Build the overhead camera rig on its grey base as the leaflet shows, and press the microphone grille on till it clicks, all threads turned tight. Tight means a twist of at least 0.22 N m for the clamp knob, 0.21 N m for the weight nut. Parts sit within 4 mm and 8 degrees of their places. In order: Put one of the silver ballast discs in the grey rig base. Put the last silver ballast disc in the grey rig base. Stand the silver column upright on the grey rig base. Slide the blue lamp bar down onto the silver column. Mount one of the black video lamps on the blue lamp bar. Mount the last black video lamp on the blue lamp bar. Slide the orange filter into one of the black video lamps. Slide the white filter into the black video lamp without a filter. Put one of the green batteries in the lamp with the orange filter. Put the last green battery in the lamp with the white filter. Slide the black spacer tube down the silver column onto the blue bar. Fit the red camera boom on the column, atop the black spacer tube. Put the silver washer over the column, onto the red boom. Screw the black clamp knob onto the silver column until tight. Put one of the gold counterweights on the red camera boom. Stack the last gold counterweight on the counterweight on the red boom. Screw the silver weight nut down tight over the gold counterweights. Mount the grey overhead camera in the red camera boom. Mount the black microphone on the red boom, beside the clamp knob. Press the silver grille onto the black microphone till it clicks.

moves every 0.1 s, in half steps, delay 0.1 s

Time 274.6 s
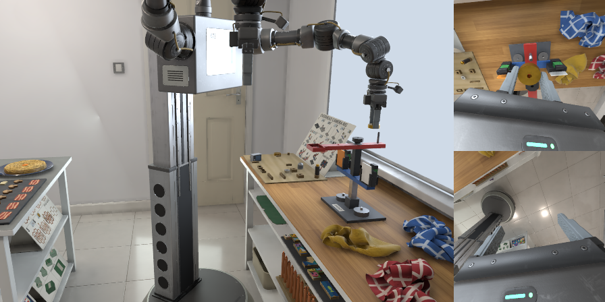C515 R514522493500600500498500400110e453434503 L643573611501600500488500401043e603487655

L525504502501496503500
L529508499501496503500
L522510498
L512510498
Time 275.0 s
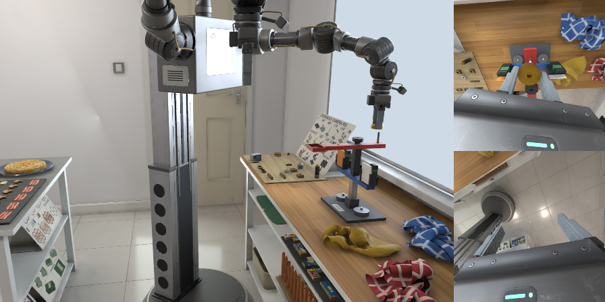C515 R514522493500600500498500400110e453434503 L647575611499600500490500400043e599491646

L504508500
L501508503
L499508502
L499512502
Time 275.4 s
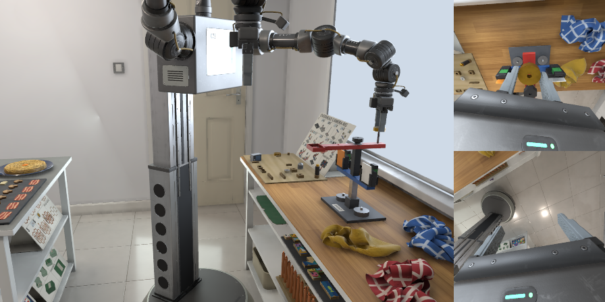C515 R514522493500600500498500400110e453434503 L648576610499600500490500400043e598493645

L500516500
L500512500
hold
hold
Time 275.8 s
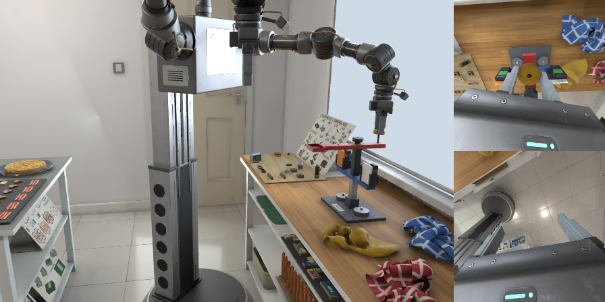C515 R514522493500600500498500400110e453434503 L648579610499600500490500400043e598495645

hold
hold
L500522500
L500546500
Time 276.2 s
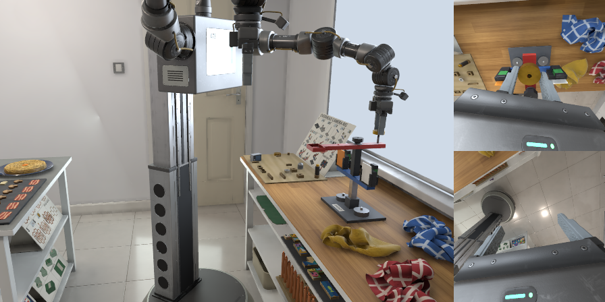C515 R514522493500600500498500400110e453434503 L648579611499600500490500400043e598495645

L500554500
L503540499
L500520500
hold
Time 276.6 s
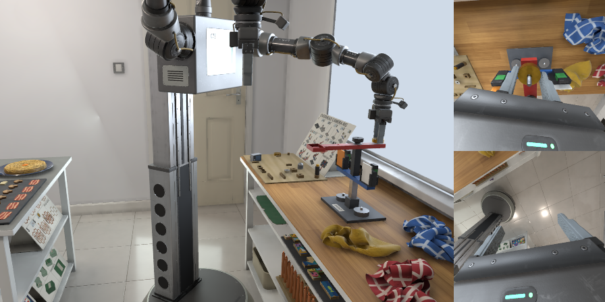C515 R514522493500600500498500400110e453434503 L649589610499600500490500400043e597502643

hold
hold
hold
hold
